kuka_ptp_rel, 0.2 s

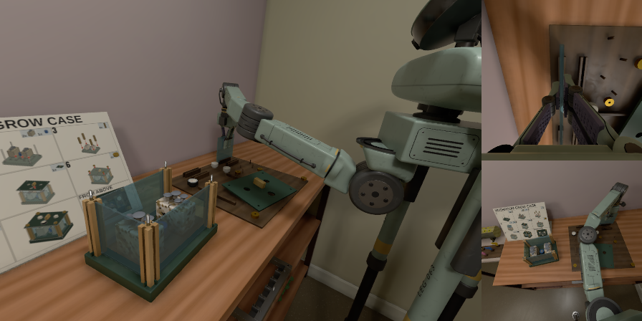R joints 7 105 90 53 78 99 43, 767 -373 96, 0 0 -100, -97 24 0, 3. Torso joints 615. Base. Camera 401 586 395, 27 -90 -34, -94 -32 11

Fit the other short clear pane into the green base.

PTP_REL {A1 0.82, A2 2.44, A3 -0.94, A4 -2.78, A5 -0.92, A6 2.80, A7 1.39}
GRIP(0.0)
